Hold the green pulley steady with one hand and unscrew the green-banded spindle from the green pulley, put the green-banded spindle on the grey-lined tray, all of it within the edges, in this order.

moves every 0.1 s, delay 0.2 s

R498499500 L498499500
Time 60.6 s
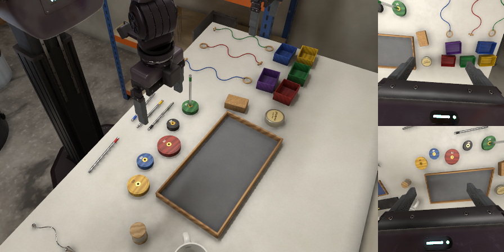C550 R481632375500600500560500580110e410546356 L549630452500600500560500580110e505545512

hold
L500498502
L502496505
R499500500 L503494508499500499500
L504492511498499499500
L506490515498499499500e496495508
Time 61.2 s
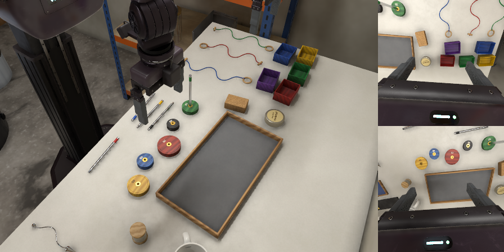C550 R481632375500600500560500580110e410547356 L550629454500600499560500580110e505545514

L508489518498500499500e494493509
L508488520497500499500e494495511
L508487522496500499500e493497515
L507486524496499499500e493497517
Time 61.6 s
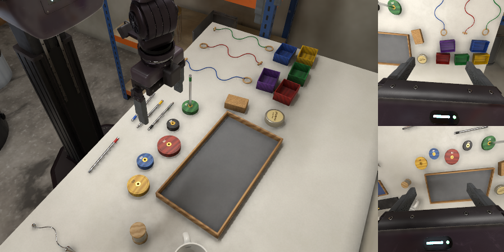C550 R481632375500600500560500580110e410547356 L554625462502600495559503581110e502543520

L507487527495499499500e492498518
L506488528494500499500e491499520
L504488529494501500500e490501521
L503490529493501500500e490502521
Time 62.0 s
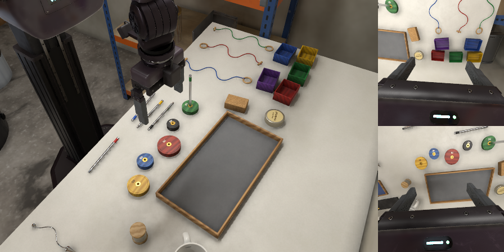C550 R481632375500600500560500580110e410547356 L558619474503599487559509581110e497542531

L501493528491501500500e489505523
L498495526490502500500e489508524
L496497523489504500500e489511524
L495500520488505500500e490514523
